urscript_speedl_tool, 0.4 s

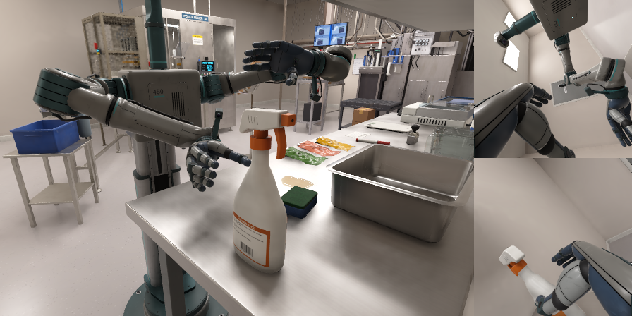R -13 168 446, 72 6 -70, -68 -15 -72, 71, tips 15 7 123, 21 91 122, 4 94 123, -12 95 120, -28 94 102. L 70 15 638, -52 20 -83, 84 31 -45, 93, tips 15 10 122, 21 -103 119, 4 -105 123, -13 -106 119, -28 -102 98. Camera 329, 0 33 94, 100 0 0

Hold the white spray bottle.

speedl(in_tool([-0.010, 0.011, 0.133, -0.03, 0.00, 0.00]), a=5) # right
rq_move(41) # right
set_thumb([0.001, 0.004, -0.002]) # right
set_index([0.000, 0.000, 0.000]) # right
set_middle([0.000, -0.003, 0.000]) # right
set_ring([0.000, 0.000, 0.000]) # right
set_little([0.002, -0.005, 0.001]) # right
speedl(in_tool([0.000, 0.000, 0.000, 0.00, 0.00, 0.00]), a=5) # left
rq_move(0) # left
set_thumb([0.000, 0.000, 0.000]) # left
set_index([0.000, 0.000, 0.000]) # left
set_middle([0.000, 0.000, 0.000]) # left
set_ring([0.000, 0.000, 0.000]) # left
set_little([0.000, 0.000, 0.000]) # left
